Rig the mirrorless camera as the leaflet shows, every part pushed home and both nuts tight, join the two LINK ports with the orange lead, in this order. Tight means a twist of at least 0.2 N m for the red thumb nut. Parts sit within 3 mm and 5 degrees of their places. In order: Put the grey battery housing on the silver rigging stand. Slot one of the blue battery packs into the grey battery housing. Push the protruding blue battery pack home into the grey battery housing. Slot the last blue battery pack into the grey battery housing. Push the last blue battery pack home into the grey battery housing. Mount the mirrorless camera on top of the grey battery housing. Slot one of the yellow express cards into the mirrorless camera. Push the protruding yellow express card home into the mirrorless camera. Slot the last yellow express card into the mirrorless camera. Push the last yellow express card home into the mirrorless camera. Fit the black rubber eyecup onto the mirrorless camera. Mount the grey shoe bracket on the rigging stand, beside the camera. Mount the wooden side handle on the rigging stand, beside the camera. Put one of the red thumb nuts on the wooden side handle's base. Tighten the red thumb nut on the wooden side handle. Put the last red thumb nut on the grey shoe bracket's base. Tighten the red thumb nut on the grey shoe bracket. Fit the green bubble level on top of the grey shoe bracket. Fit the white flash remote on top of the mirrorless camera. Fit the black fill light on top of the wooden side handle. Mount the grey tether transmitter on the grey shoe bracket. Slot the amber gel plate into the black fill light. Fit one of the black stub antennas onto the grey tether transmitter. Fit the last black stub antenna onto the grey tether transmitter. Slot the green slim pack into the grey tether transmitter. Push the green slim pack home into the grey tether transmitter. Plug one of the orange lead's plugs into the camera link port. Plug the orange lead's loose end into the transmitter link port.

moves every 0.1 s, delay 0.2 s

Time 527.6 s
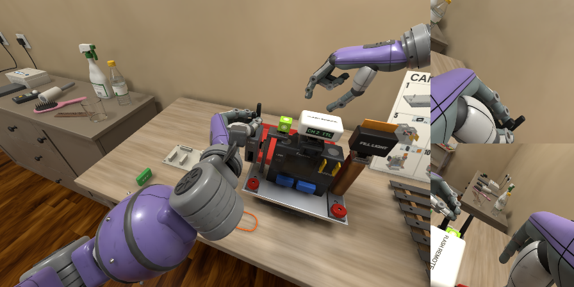C539 R558541344475595518422469554022t515521624i515572625m506543574r490540566e620522260 L521548334578513561562498422001t516461624i523446624m505444626r490457556e441587274 E500540

hold
L501506501499500501500t498488496i499506498m500508496
L501504500t500501500i500500501m500501500
L500501500500500500500i500499500m500499500
L500499500t500501500i500498500m500498500
Lt499502499i500498499m500498499
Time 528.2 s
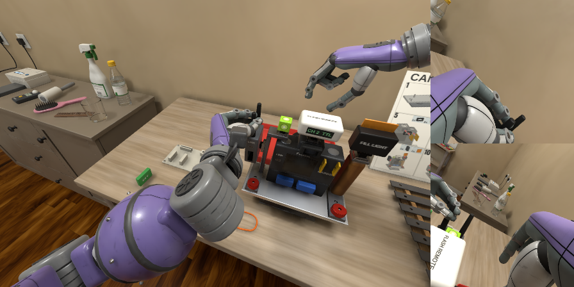C539 R558541344475595518422469554022t515521624i515572625m506543574r490540566e620522260 L521549334578514561562498422003t516462625i523445625m506443626r490457556e441587274 E500540

Lt500502500i500497500m500497500
Lt499509499i500491500m500492499r500502504
Lt499508500m500493500r500501505
Lr500501505
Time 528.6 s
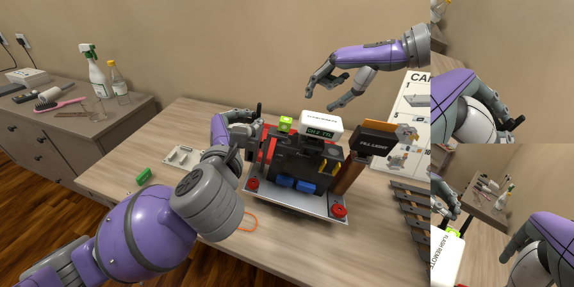C539 R558541344475595518422469554022t515521624i515572625m506543574r490540566e620522260 L521548334578513561562498422009t516465624i523442625m506440626r490457556e441587274 E500540

Lm501499500r500501505
L499499499r500501505
L492495494r500501504
L483491487
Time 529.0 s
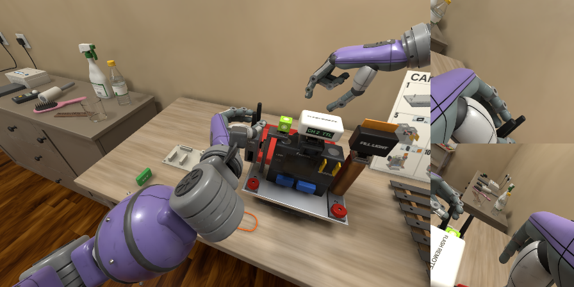C539 R558541344475595518422469554022t515521624i515572625m506543574r490540566e620522260 L521548334578513561562498422022t515472624i523435625m506434625r490459563e441587274 E500540

L478490484e484498497
L480490485e484497498
L488493491e491497499
hold
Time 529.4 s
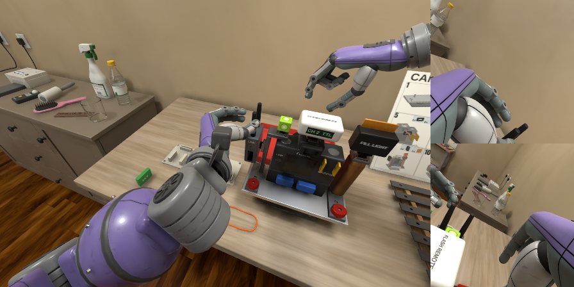C539 R558541344475595518422469554022t515521624i515572625m506543574r490540566e620522260 L515545329578513561562498422023t515472624i523435625m507435625r490460566e435586273 E500540

hold
L500501500
hold
Lt500504501i500494502m499504498
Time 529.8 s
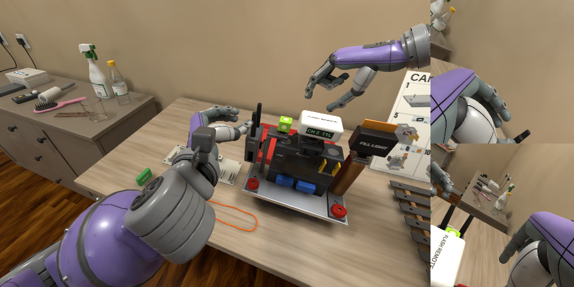C539 R558541344475595518422469554022t515521624i515572625m506543574r490540566e620522260 L513544327578513561562498422023t515472624i523435625m507435625r490460566e434586272 E500540

Lt500516502i498481503m499515486
Lt500530501i497468501m499523466
Lt500534498i493467497m500518460
Lt500525497m501507468
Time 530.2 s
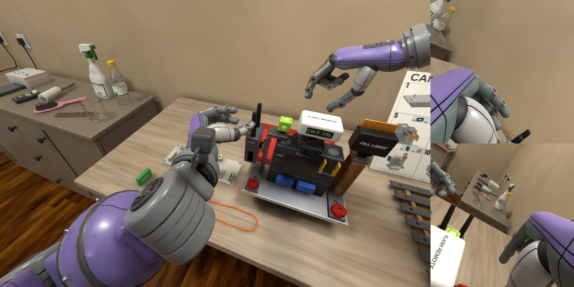C539 R558541344475595518422469554022t515521624i515572625m506543574r490540566e620522260 L513544327578513561562498422039t515487626i522416628m505451610r490460566e434586272 E500540

Li495490497
hold
Lm500499496
R500498499 L500498500501501500500t501498501i500503501
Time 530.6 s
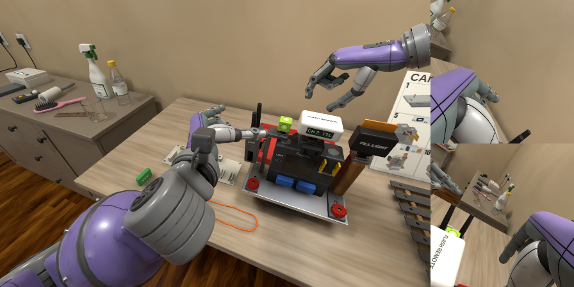C539 R558541344475595518422469554022t515521624i515572625m506543574r490540566e620522260 L513544327578513561562498422071t515512623i515395624m506458578r490460566e434586272 E500540

R502491491498502499500 L499487501503505499500t500493501i500508501m500499497
R505482482497504497500 L498475501507510498500t500489501i500512501e482488506
R508471471495506495500 L496462502512516497500t500487501i500510500e468479508
R510465463494507494500 L493455503515521498500i500506499e457472505
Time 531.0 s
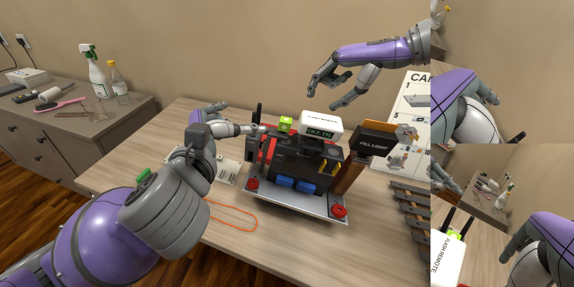C539 R559538340477596516423472557022t515521624i515572625m506543574r490540566e621521258 L512539327582509556556501417062t515507624i515404627m506456574r490460566e431584273 E500540

R512465457493508493500 L485459505518523500500i500507499e445467495
R514471453492509492500 L477469506520523503500t500497498i500511500e436462485
R514483449491509491500 L470480507521522506500t500493499i500511500
R514495449491509491500 L466487507521522508500t500490500i500512500
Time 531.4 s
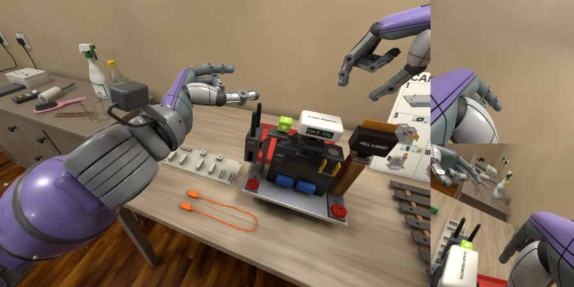C539 R565524323488599510428485567022t515521624i515572625m506543574r490540566e624517250 L508522328595500530529523407046t515496625i515415625m506456574r490460566e410571272 E500540

R512501458493507493500 L463493508522521509500t500489500i500512500
R509503470495505495500 L460496509522519509500t500489500i500511500
R505502485 L458497510522518509500t500491500i500506500e476446489
R502501495 L458497509522519510500t500491500i500503500
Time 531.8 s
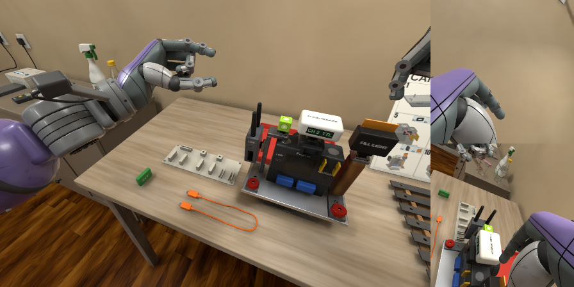C539 R570523306499600502435498576022t515521624i515572625m506543574r490540566e626518241 L494519330600508501497552415026t515484625i515430626m506456574r490460566e390548264 E500540

L460499508522520511500t500499500i500505499
L461499507522520511500t501491498i502513497m500500498r500500498
L463499506522520511500t500497500i499500500m500500501r500500501
L463499506522519511500t500491499i500505499m500500499r500500499
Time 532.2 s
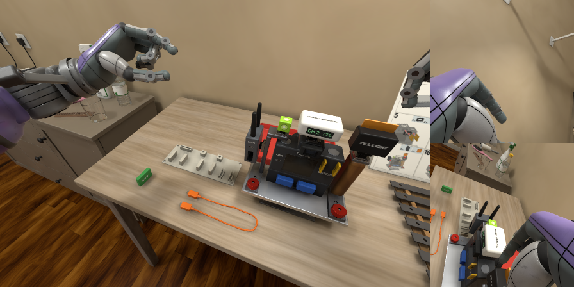C539 R571524304500600500435499576022t515521624i515572625m506543574r490540566e627518241 L476518332595525480468573439015t515477624i516437625m506456574r490460565e388536265 E500540

L463499506522519511500t500500501i499493502m500500501r500500501
L465500505522519511500t500501500
L468504505522518512500
L471509504523517512500i500498500
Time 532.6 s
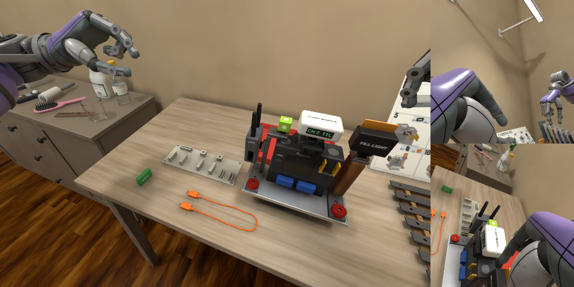C539 R571524304500600500435500576022t515521624i515572625m506543574r490540566e627518241 L460519334582548468444579475012t515472624i515435626m506456574r490460566e396531276 E500540

L475517502524514513500
L480527501525512514500
L488538500525507515500
L495548498526504515500
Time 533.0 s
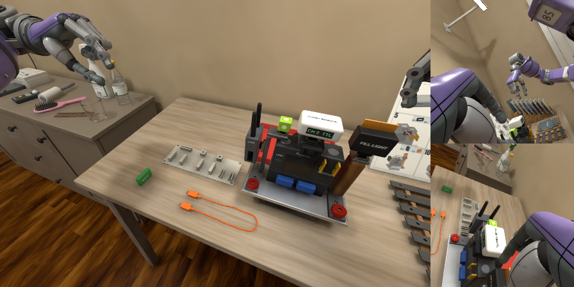C539 R571524304500600500435500576022t515521624i515572625m506543574r490540566e627518241 L448527335565572474429569513014t515473624i516433626m506456574r490460566e405525284 E500540

L499554497525501515500
L501556496524499514500
L502555496524498513500e473510470
L502557496525498513500
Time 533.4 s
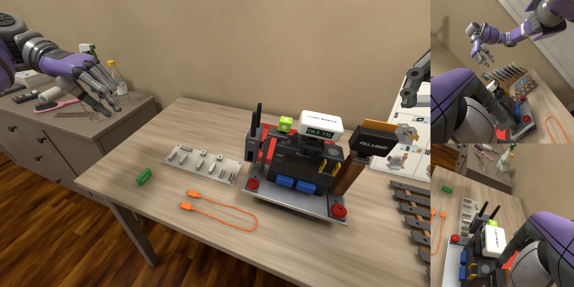C539 R571524304500600500435500576022t515521624i515572625m506543574r490540566e627518241 L446549336547589501417543535014t515473624i516433626m506456574r490460566e397529277 E500540

L502557496524498513500
L502556497523498512500
L502551497519499510500
L501546497514499508500
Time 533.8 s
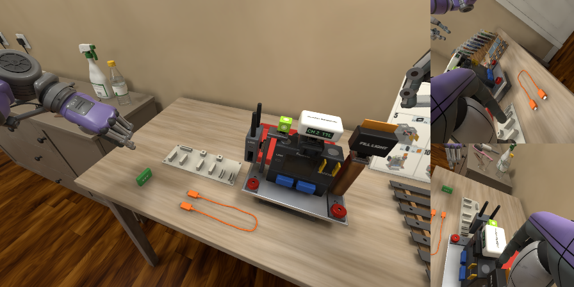C539 R571524304500600500435499576022t515521624i515572625m506543574r490540566e627518241 L446573336528590533410513542014t515473624i516433626m506456574r490460566e388534265 E500540

L500535498508499505500
L500521500
L500509500
L500503500
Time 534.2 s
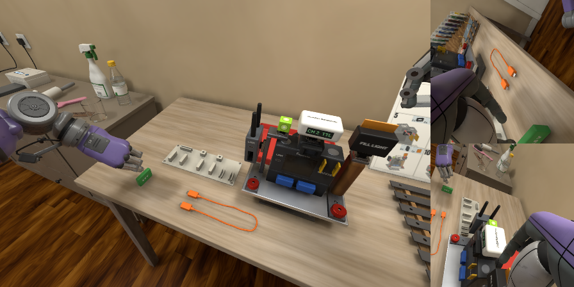C539 R571524304500600500435500576022t515521624i515572625m506543574r490540566e627518241 L446587335521587546409500542014t515473624i516433626m506456574r490460566e386538261 E500540

hold
hold
L500505501500501500500
L500511501
L501518500500502500500
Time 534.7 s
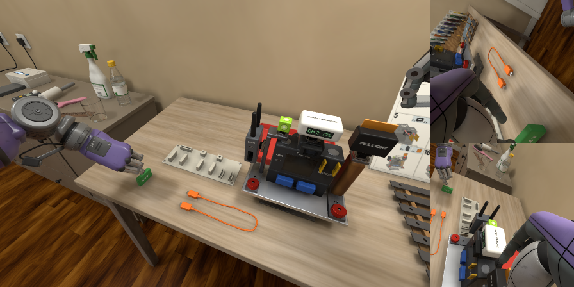C539 R571524304500600500435499576022t515521624i515572625m506543574r490540566e627518241 L446589335521587545410500543014t515473624i516433626m506456574r490460566e386538261 E500540

L501521500500502500500
L500520500
L499516500
L500512500
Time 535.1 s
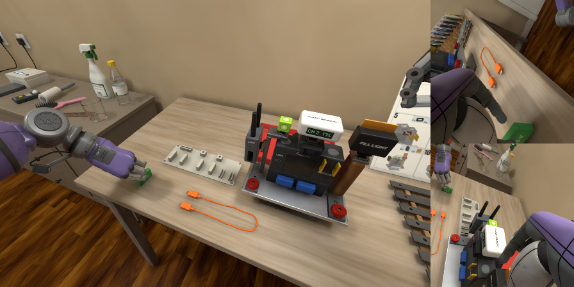C539 R571524304500600500435500576022t515521624i515572625m506543574r490540566e627518241 L446597335522587545410500545014t515473624i516433626m506456574r490460566e387541262 E500540

L500508500
L500504500
hold
hold
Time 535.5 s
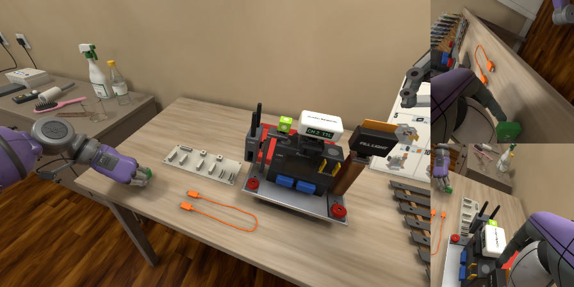C539 R571524304500600500435500576022t515521624i515572625m506543574r490540566e627518241 L446600335522587545410500545014t515473624i516433626m506456574r490460566e387543262 E500540

Lt500496501i500506500
hold
Lt500495500i500506500
Lt499494500i500506500
Lt500494500i501506500
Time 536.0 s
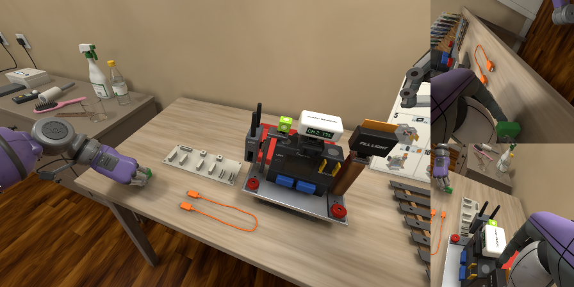C539 R571524304500600500435500576022t515521624i515572625m506543574r490540566e627518241 L446600335522587545410500545007t515470625i516439626m506456574r490460566e387543262 E500540

Lt500495500i501506500
Lt500498499i500503499
Lt501491497i501510496m500500499r500500499
Lt502484494i503516493m500500497r500500497
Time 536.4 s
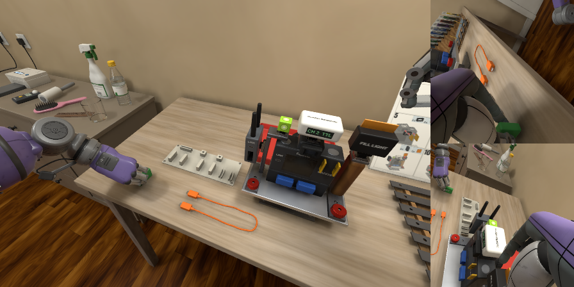C539 R571524304500600500435500576022t515521624i515572625m506543574r490540566e627518241 L446600335522587545410500545002t515466625i516442627m506456574r490460566e387543262 E500540

Lt502480493i503519492
Lm500500497r500500497
Lm500500497r500500497
Lm500500497
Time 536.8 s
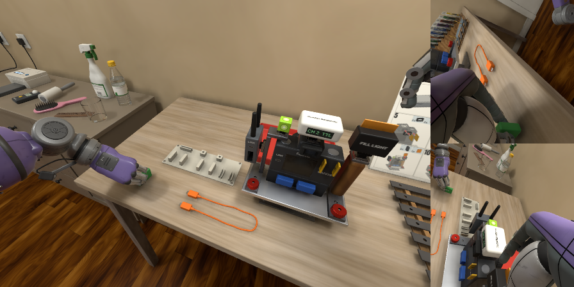C539 R571524304500600500435500576022t515521624i515572625m506543574r490540566e627518241 L446600335522587545410500544000t515465624i516444625m506456571r490460563e387543262 E500540

Lm500500497r500500497
hold
L500496500m500500497r500499497
L500489501
L506481499
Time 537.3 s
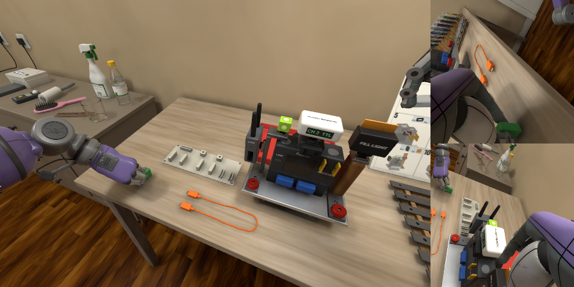C539 R571524304500600500435500576022t515521624i515572625m506543574r490540566e627518241 L446600335522587545410500545000t515465624i516444625m506456567r490459559e387543262 E500540

L518476495m500500497r500499498e498489500
L532476491500499499500e500490503
R500500500 L543480488500499498500e503493507
L550484485501499498500
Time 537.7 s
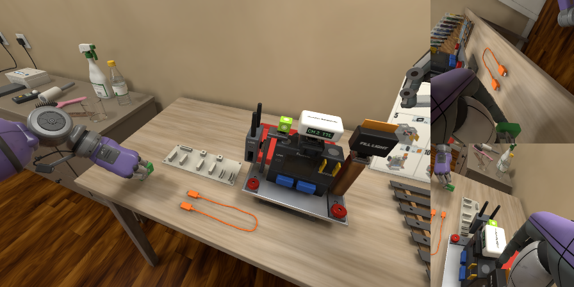C539 R571524304500600500435500576022t515521624i515572625m506543574r490540566e627518241 L453591334522586545410500544000t515465624i516444625m507456564r490458556e387539262 E500540

L554484484501498498500
L553484485
L553484485500499498500
L552484485501499498500
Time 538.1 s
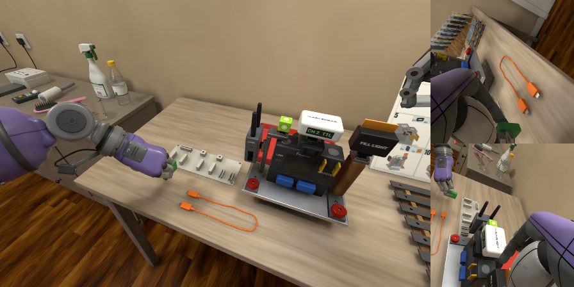C539 R571524304500600500435500576022t515521624i515572625m506543574r490540566e627518241 L475584328523586547409502542000t515465624i516444625m507456563r490458556e390537268 E500540

L552485485501498498500
L552485485500498498500e523491526
L552484485500498498500e528488528
L550485487500499498500e530490527
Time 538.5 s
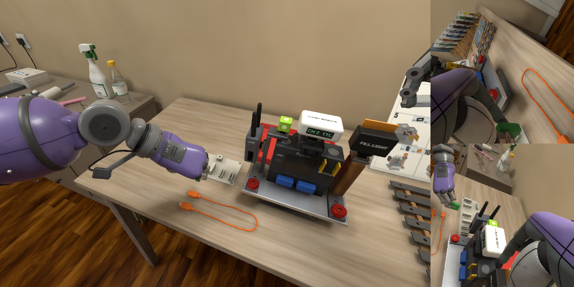C539 R571524304500600500435500576022t515521624i515572625m506543574r490540566e627518241 L497578322524585548408503540000t515465624i516444625m507456563r490458556e399535278 E500540

L549486491501499498500e535493527
L538489499e529494521
L522494507500499499500e520497513
L508498509e508499505
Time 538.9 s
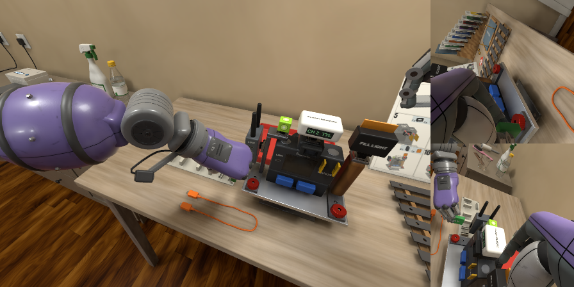C539 R571524304500600500435500576022t515521624i515572625m506543574r490540566e626518241 L516572319524584549408504538000t515465624i516444625m507456563r490458556e411531289 E500540

L501499506500500499500
hold
hold
hold
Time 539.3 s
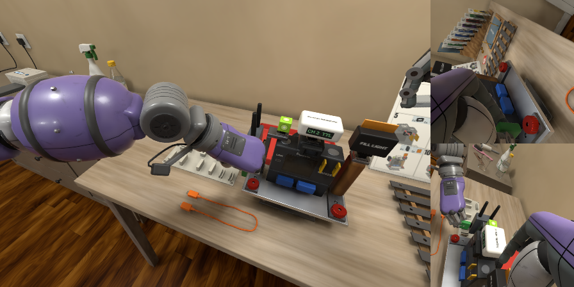C539 R571524304500600500435500576022t515521624i515572625m506543574r490540566e627518241 L518572321525584549408505538000t515465624i516444625m507456563r490458556e413531291 E500540

L500501500501499499500
L500501501502498499500
L500501502
L501501503
L502500503
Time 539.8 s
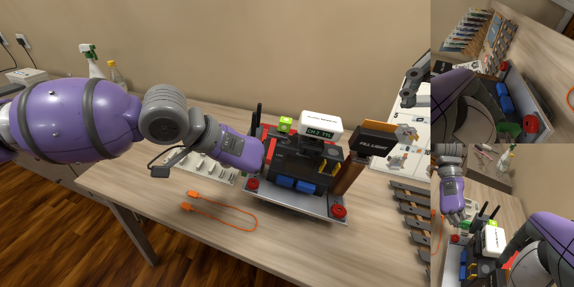C539 R571524304500600500435500576022t515521624i515572625m506543574r490540566e627518241 L518572322525583551407506537000t515465624i516444625m507456563r490458556e413531290 E500540

L502500503
L501500504
L501500503
hold
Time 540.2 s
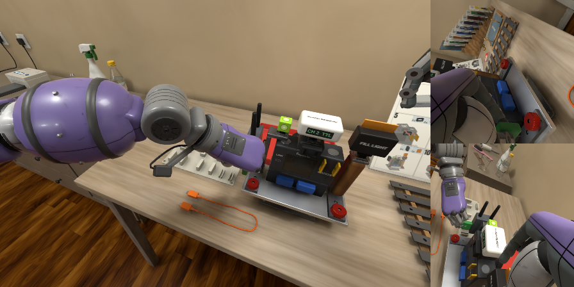C539 R571524304500600500435500576022t515521624i515572625m506543574r490540566e627518241 L519572323525583551407506537000t515465624i516444625m507456563r490458556e414531291 E500540

L500500501
Lt503481493i503517493m500499499r500499500
hold
hold
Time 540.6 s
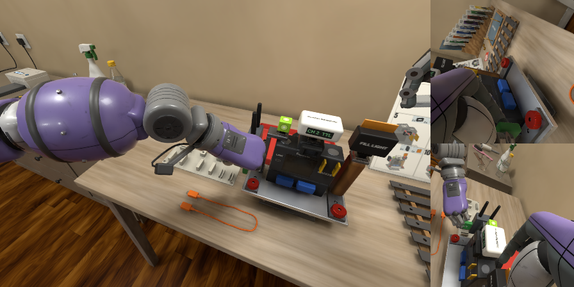C539 R571524304500600500435500576022t515521624i515572625m506543574r490540566e627518241 L519572324525583551407505537000t515465624i516444625m507456563r490458556e414532291 E500540

L501500503
L502499505
L503499507
L503500506
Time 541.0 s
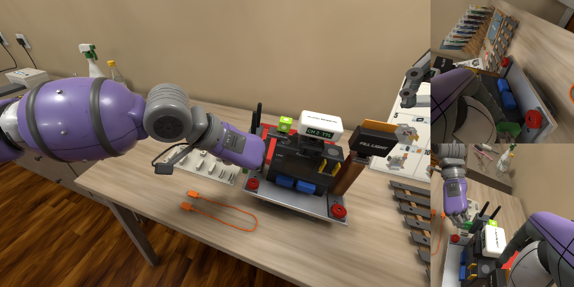C539 R571524304500600500435500576022t515521624i515572625m506543574r490540566e627518241 L519572325525583551407506537001t515465624i516444625m507455562r490457556e415532291 E500540

L503500506
L503499506
L502499505
hold
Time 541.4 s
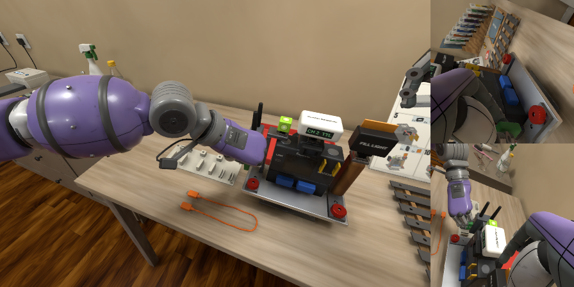C539 R571524304500600500435500576022t515521624i515572625m506543574r490540566e627518241 L520572327525583550407506537001t516465624i516444625m507455562r490457556e417532292 E500540

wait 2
Lt501490497i502509497
Lt501500500i500501500
Lt500501500i500499500
Lt500502500i500499500
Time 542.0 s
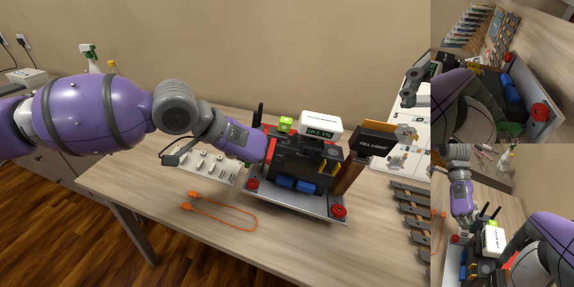C539 R571524304500600500435500576022t515521624i515572625m506543574r490540566e627518241 L521572328525583551407505537002t516466624i516443626m507455562r490457556e417532292 E500540

Lt500502500i500498500
Lt500502500i500497500
L500501500t500505500i499493499m500501504r500502504
Lt500503500r500501505
Lt499502500i499496500m500501508r500501505
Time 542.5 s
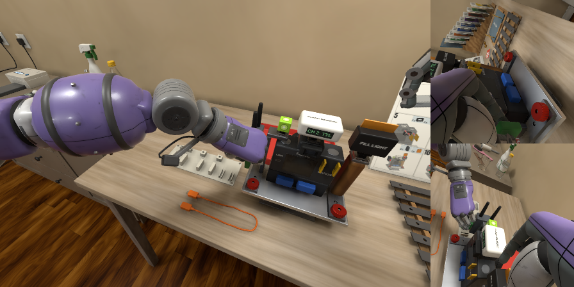C539 R571524304500600500435500576022t515521624i515572625m506543574r490540566e627518241 L521572328525583551407506536006t516469625i516440626m507455562r490457556e417532292 E500540

Lm500500505r500501506
hold
Lm500500502r500501504
Lm500500502
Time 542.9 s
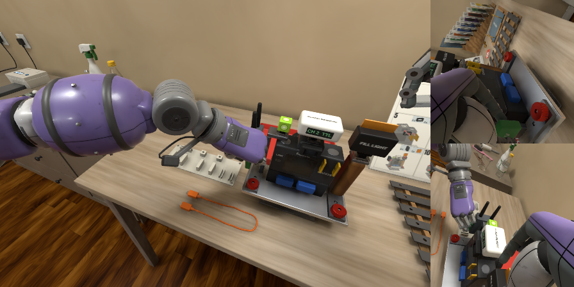C539 R571524304500600500435500576022t515521624i515572625m506543574r490540566e627518241 L521572328525583551407506537011t515472625i515434626m507456570r490459563e417532292 E500540

hold
L498500497m499500502
L496500491m499500502
L494501486
L493501484
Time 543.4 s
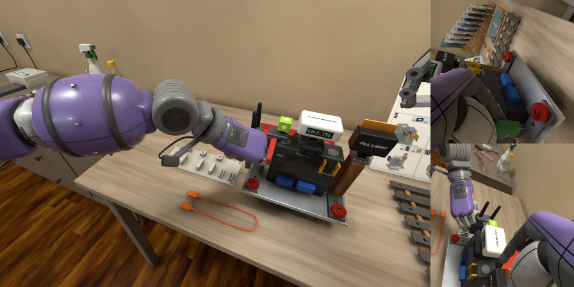C539 R571524304500600500435500576022t515521624i515572625m506543574r490540566e627518241 L520572327525583551407506537011t515472625i515435626m506456572r490460566e416532292 E500540

L493501489m500500501
L492501498
L491501504
L491501506e493498496
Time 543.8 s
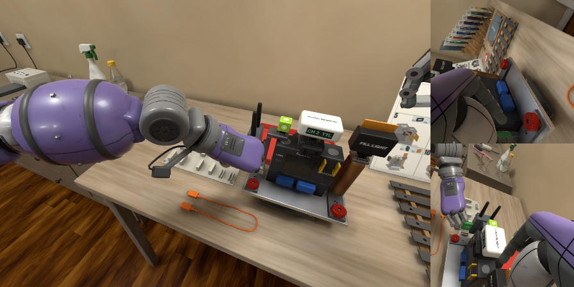C539 R571524304500600500435499576022t515521624i515572625m506543574r490540566e627518241 L517572322525582551407505536011t515472625i515435626m506457574r490460566e412532290 E500540

L494500507e496496498
L499500507
L502499508
L504499509
